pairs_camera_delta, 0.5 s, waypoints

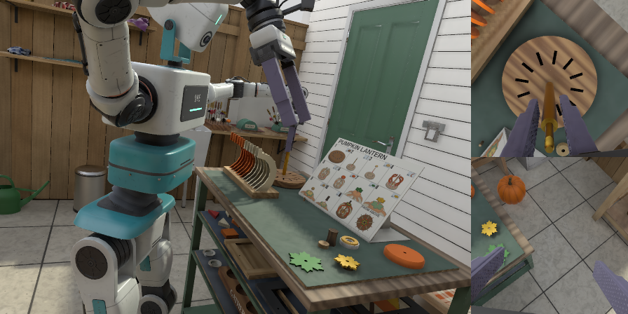R 120 -77 640, 32 95 3, -38 16 -91, 128. L 250 -40 1550, -16 96 24, 34 -17 93, 30. Base. Camera 459, 16 -96 -24

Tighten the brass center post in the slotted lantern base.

R: position x=+0 y=+0 z=+0 | L: position x=+0 y=+0 z=+0 rotation rx=+1.0 ry=-6.0 rz=-1.5 grip=-30
